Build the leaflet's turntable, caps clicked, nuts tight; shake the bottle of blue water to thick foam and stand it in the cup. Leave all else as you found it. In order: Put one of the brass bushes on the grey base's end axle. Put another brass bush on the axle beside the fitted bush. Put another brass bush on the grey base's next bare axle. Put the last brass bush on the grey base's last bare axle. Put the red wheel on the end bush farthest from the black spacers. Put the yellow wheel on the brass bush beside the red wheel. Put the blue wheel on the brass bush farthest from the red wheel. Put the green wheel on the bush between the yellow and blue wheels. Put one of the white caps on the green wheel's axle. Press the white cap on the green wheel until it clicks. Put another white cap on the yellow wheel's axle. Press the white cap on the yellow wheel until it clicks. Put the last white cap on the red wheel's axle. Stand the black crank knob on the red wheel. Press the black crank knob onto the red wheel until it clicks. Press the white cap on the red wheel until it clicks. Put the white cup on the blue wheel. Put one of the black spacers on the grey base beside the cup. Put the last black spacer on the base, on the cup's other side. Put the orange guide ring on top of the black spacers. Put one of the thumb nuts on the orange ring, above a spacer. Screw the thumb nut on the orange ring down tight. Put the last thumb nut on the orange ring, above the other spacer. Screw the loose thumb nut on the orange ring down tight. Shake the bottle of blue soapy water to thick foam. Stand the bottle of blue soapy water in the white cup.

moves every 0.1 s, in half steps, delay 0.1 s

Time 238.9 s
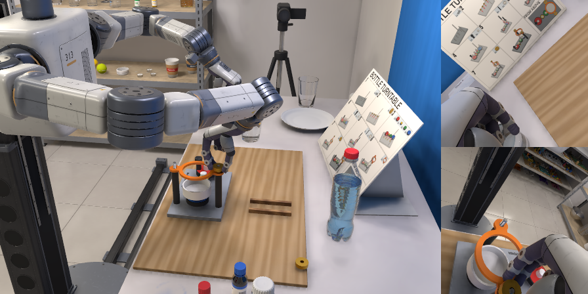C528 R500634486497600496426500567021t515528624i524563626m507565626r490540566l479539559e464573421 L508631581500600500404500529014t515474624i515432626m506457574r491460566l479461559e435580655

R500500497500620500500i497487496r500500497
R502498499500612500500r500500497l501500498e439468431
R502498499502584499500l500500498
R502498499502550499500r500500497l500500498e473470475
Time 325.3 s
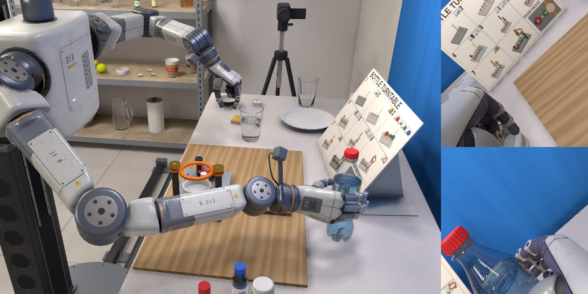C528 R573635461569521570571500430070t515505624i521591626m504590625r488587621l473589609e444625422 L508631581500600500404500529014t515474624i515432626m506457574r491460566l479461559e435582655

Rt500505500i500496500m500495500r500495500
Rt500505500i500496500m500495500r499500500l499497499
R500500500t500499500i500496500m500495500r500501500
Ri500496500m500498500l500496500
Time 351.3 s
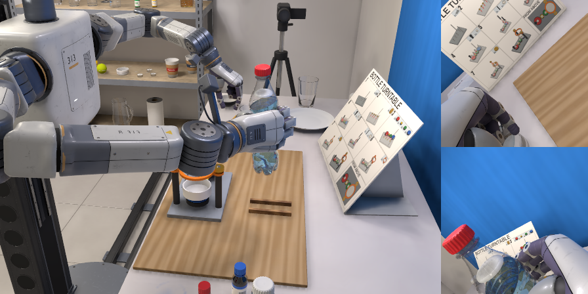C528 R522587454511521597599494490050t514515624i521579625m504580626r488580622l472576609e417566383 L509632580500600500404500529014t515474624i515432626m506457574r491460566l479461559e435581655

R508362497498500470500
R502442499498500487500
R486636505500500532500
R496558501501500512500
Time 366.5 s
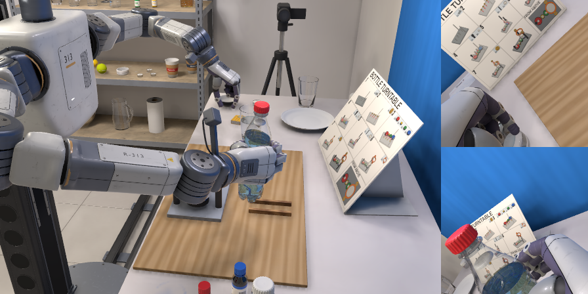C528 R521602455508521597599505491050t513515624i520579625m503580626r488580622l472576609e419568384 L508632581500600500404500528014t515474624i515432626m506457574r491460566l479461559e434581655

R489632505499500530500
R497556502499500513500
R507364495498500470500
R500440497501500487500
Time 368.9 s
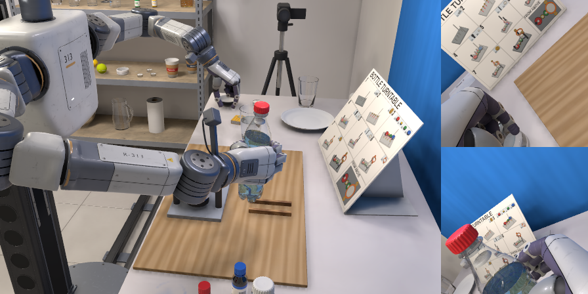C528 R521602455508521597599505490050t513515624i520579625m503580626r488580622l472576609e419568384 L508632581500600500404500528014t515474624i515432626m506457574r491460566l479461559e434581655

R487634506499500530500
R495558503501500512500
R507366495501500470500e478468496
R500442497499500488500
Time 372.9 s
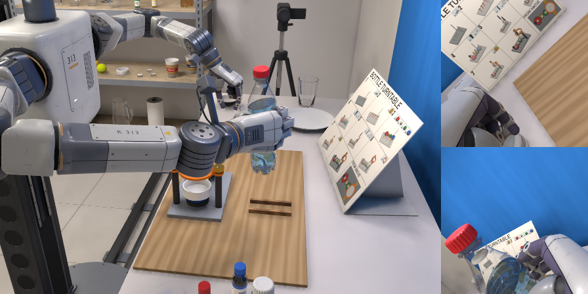C528 R522586454511520597599494490050t514515624i521579625m504580626r488580622l472576609e416564383 L509632580500600500404500529014t515474624i515432626m506457574r491460566l479461559e435581655

R507366495499500471500
R502438499501500487500
R489632505501500529500
R494556502501500512500
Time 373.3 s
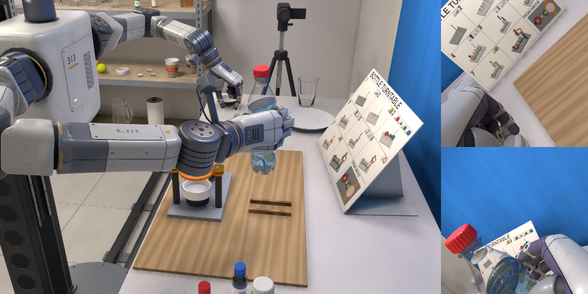C528 R522587454510521597599495490050t514515624i521579625m504580626r488580622l472576609e416564383 L509632580500600500404500529014t515474624i515432626m506457574r491460566l479461559e435581655

R507364495498500470500
R502442499499500488500
R489630505502500530500
R494558502502500513500
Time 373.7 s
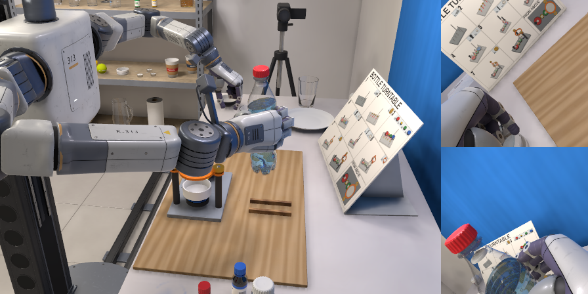C528 R522586454511521597599494490050t514515624i521579625m504580626r488580622l472576609e416564383 L509632580500600500404500529014t515474624i515432626m506457574r491460566l479461559e435581655

R507366495499500471500
R502440499498500487500
R489634505499500530500
R494558502501500512500
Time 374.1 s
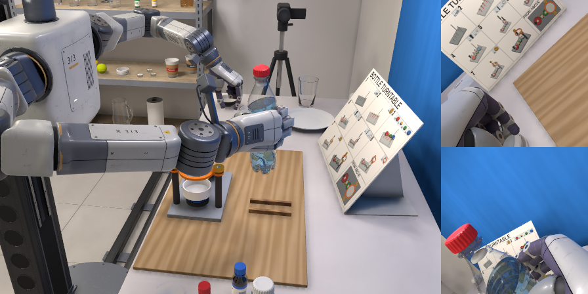C528 R522586454510521597599495490050t514515624i521579625m504580626r488580622l472576609e416565383 L509632580500600500404500529014t515474624i515432626m506457574r491460566l479461559e435581655

R507368495501500470500e478468496
R502440499499500488500
R489630505499500530500
R494554502501500512500
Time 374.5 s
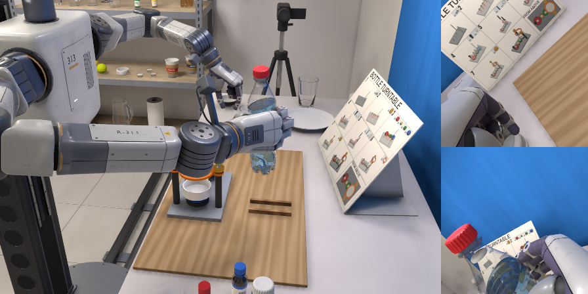C528 R522587454510520597599495490050t514515624i521579625m504580626r488580622l472576609e416564383 L509632580500600500404500529014t515474624i515432626m506457574r491460566l479461559e435582655

R507366495501500470500
R502442499499500488500
R489636505499500530500
R494558502501500512500
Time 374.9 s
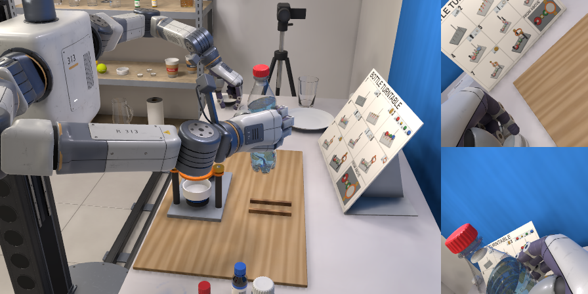C528 R522586454511520597599495490050t514515624i521579625m504580626r488580622l472576609e416564383 L509631580500600500404500529014t515474624i515432626m506457574r491460566l479461559e435581655

R507368495501500470500
R502438499499500488500
R489658505501500536500
R494702502502500545500
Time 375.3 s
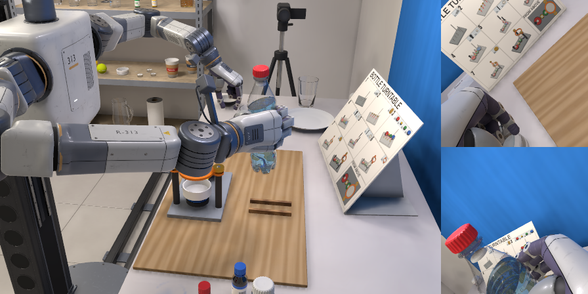C528 R522586454511520597599494490050t514515624i521579625m504580626r488580622l472576609e416564383 L509632580500600500404500529014t515474624i515432626m506457574r491460566l479461559e435582655

R507600495
hold
hold
hold
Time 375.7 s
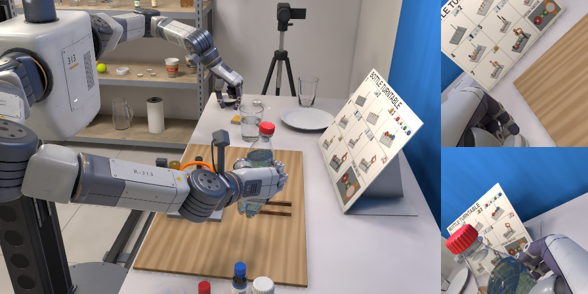C528 R522614454506521598598514491050t513515624i520579625m504580626r488580622l472576609e422571384 L509632580500600500404500529014t515474624i515432626m506457574r491460566l479461559e435582655

hold
R501476502
R490448510
R469428529498498497500
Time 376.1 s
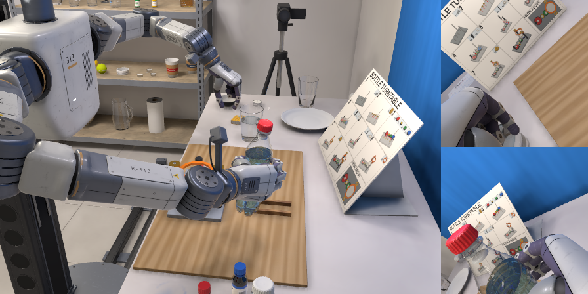C528 R521612454507521598598514490050t513515624i520579625m504580626r488580622l472576609e421570384 L509632580500600500404500528014t515474624i515432626m506457574r491460566l479461559e435582655

R450428548495496496500
R435442564493496493500
R426456575491496491500
R421468578493496490500
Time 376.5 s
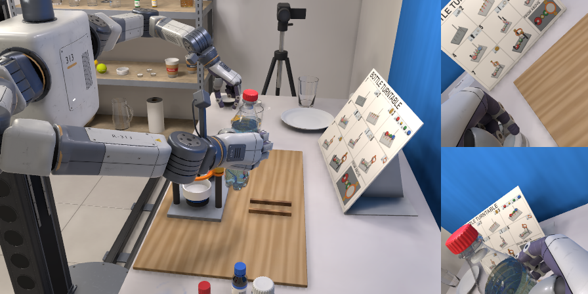C528 R512598463506524597599511492050t513515624i520579625m504580626r488580622l472576609e415563383 L508632581500600500404500529014t515474624i515432626m506457574r491460566l479461559e435582655

R421470578493494490500
R426480575493494490500
R434490566493496490500
R446504555495498493500
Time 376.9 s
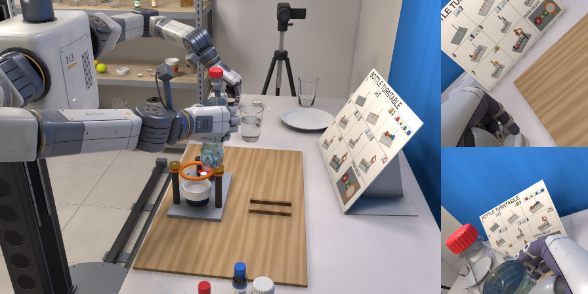C528 R496593479504529596600504494050t513515624i520579625m504580626r488580622l472576609e409561382 L508631581500600500404500529014t515474624i515432626m506457574r491460566l479461559e435582655

R457518543498498497500e501538494
R473526524499498498500
R485530510
R497518502t502531492
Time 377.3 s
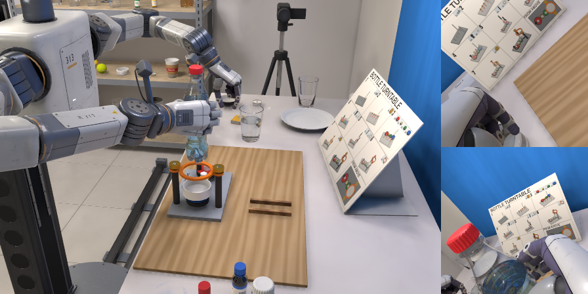C528 R487596488504531595600500495050t513515624i520579625m504580626r488580622l472576609e409567381 L508632581500600500404500528014t515474624i515432626m506457574r491460566l479461559e435582655

hold
R500498500
hold
hold
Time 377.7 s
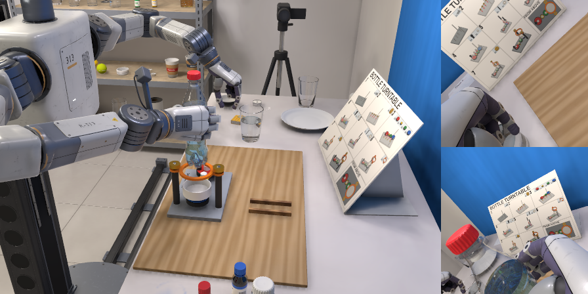C528 R487598488504531595600500496050t513515624i520579625m504580626r488580622l472576609e409570381 L508632581500600500404500529014t515474624i515432626m506457574r491460566l479461559e435582655

hold
hold
R497496502
R495496503
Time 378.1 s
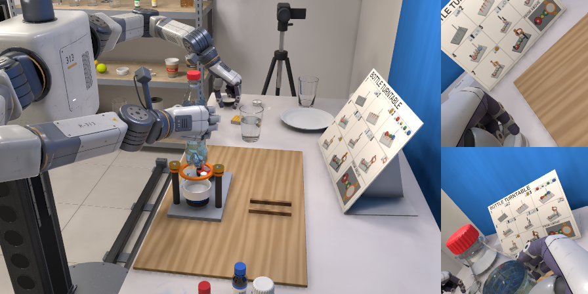C528 R487598488504531595600500496050t513515624i520579625m504580626r488580622l472576609e409570381 L508632581500600500404500529014t515474624i515432626m506457574r491460566l479461559e435582655

hold
hold
hold
R500500500
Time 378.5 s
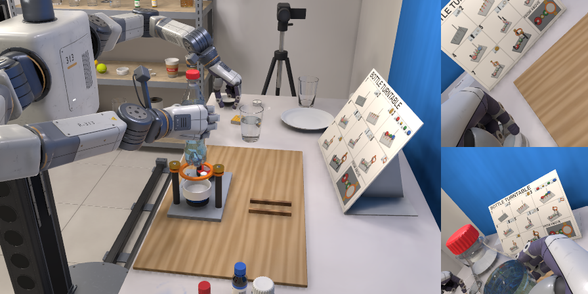C528 R486598489504531595600500496050t512515624i520579625m504580626r488580622l472576609e409570381 L508632581500600500404500529014t515474624i515432626m506457574r491460566l479461559e435582655

R500504500498500501500
R500506500
R500506500
R500506500
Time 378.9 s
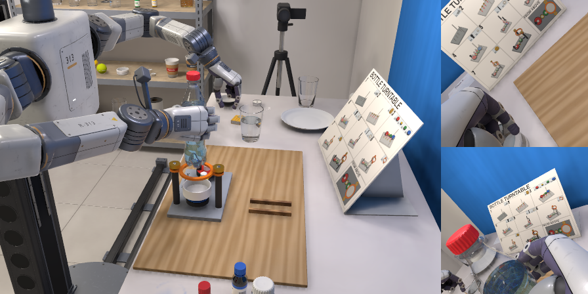C528 R486599488504532595600501496050t512515624i520579625m504580626r488580622l472576609e410570381 L508632581500600500404500529014t515474624i515432626m506457574r491460566l479461559e435582655

R500508500
R499510498
R499510498
R498508501
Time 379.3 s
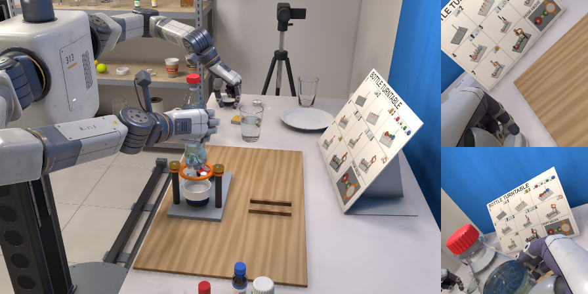C528 R486601488504532595600501496050t512515624i520579625m504580626r488580622l472576609e410571381 L508632581500600500404500529014t515474624i515432626m506457574r491460566l479461559e435582655

R498510501
R500510500
R500510500
R500510500
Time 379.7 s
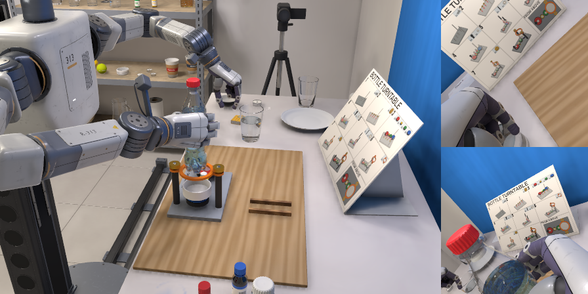C528 R486603488504532595600500496050t512515624i520579625m504580626r488580622l472576609e410574381 L508632581500600500404500529014t515474624i515432626m506457574r491460566l479461559e435582655

R500512500
R500510500
R498510501
R497510500t504531492
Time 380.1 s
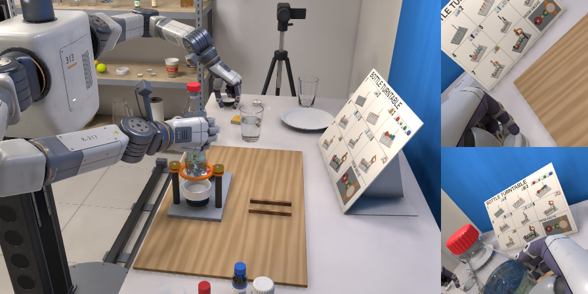C528 R486606488504532595600500496050t512515624i520579625m504580626r488580622l472576609e410576381 L508632581500600500404500529014t515474624i515432626m506457574r491460566l479461559e435582655

R499510498
R500510500
R500510500
R498510501
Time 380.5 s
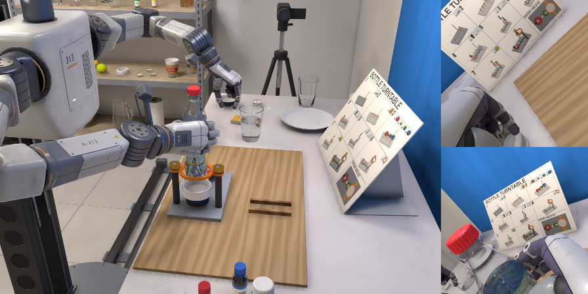C528 R486608488504532595600500496050t513515624i520579625m504580626r488580622l472576609e410578381 L508631581500600500404500529014t515474624i515432626m506457574r491460566l479461559e435582655

R500510500
R499510498
R499510498
R500510500
